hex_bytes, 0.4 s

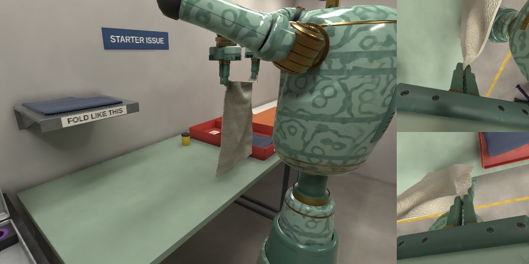R 246 97 1045, 0 100 0, 66 0 75, 5. L 95 102 879, 0 100 0, 75 0 -66, 3. Base. Camera 554, 0 32 95, 100 1 0

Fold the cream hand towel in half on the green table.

9308079C17FA8437FBEFE8056CE9BE83A7FB7FEFE5800800800
